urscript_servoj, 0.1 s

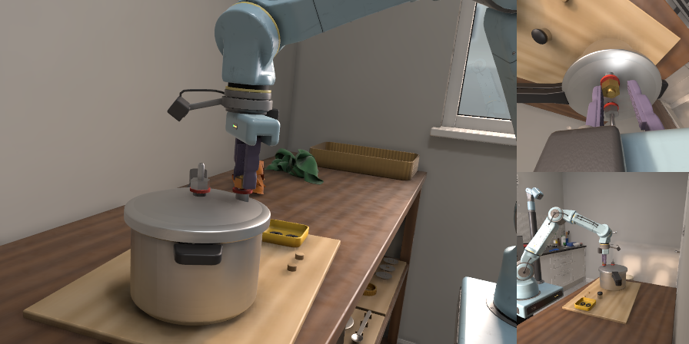R joints -56 29 -34 91 -4 77 131, 501 276 194, 1 0 -100, -70 71 -1, 32. Torso joints 487. Camera 220 852 335, 40 -89 -21, -90 -42 8
servoj([-0.9701, 0.5117, -0.6010, 1.5814, -0.0763, 1.3393, 2.2917])
rq_move(140)
set_torso([0.487])

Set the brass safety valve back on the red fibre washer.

servoj([-0.9057, 0.5076, -0.5199, 1.5587, -0.1138, 1.3448, 2.0414])
